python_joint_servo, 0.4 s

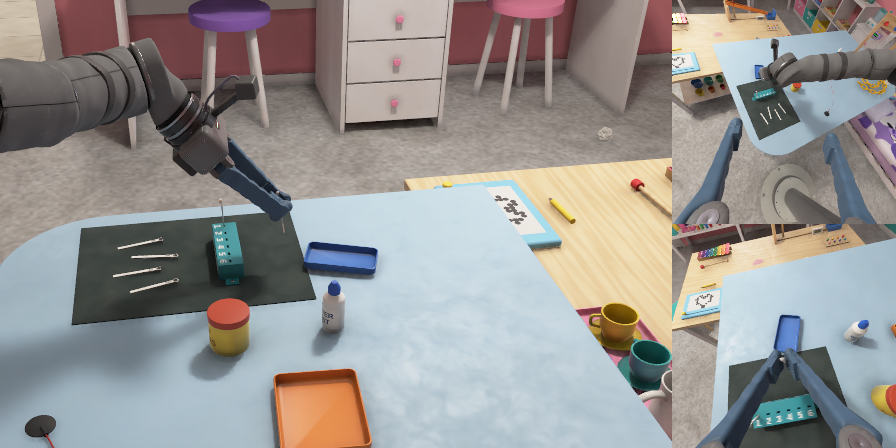R joints 77 23 -98 78 59 -77 -73, 740 -145 90, 64 -15 -75, -23 -97 0, 3. L joints 89 50 -69 139 -127 83 27, 428 46 360, 42 -53 -73, -70 -70 11, 124. Camera 440 -1063 656, 33 79 -52, 93 -37 2
right.servo_j([1.337, 0.404, -1.706, 1.357, 1.031, -1.352, -1.277])
right.gripper.move(0.003)
left.servo_j([1.545, 0.868, -1.209, 2.432, -2.214, 1.447, 0.464])
left.gripper.move(0.124)

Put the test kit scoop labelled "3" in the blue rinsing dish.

right.servo_j([1.296, 0.231, -1.700, 0.866, 0.900, -1.062, -1.460])
right.gripper.move(0.000)
left.servo_j([1.544, 0.869, -1.209, 2.432, -2.213, 1.446, 0.464])
